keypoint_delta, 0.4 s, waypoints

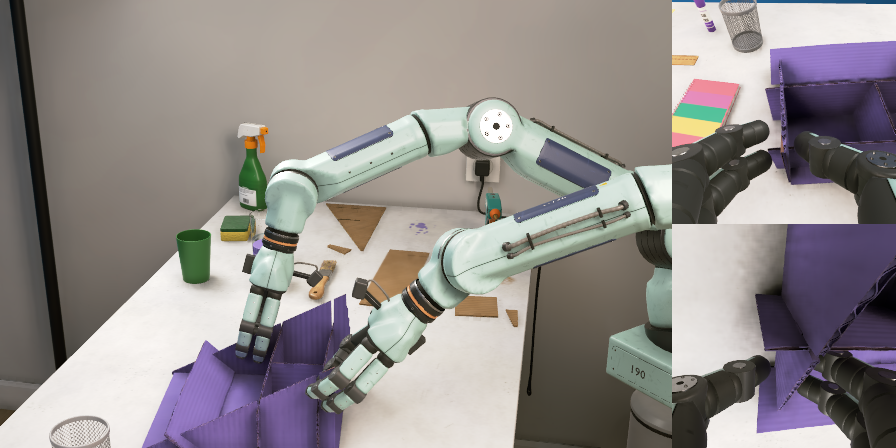R -150 776 1486, -27 95 -19, -2 -20 -98, 24, tips 0 -24 177, 15 22 178, -15 22 178. L -20 703 1222, -70 71 5, 7 0 100, 21, tips 0 21 177, 15 -23 178, -15 -23 178. Camera 1593, 0 35 94, 100 1 0

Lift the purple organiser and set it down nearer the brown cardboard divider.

R498509500499497485500503513t500508500i500492500m500492500 L496505501498500484500500515t500490500i500508500m500508500
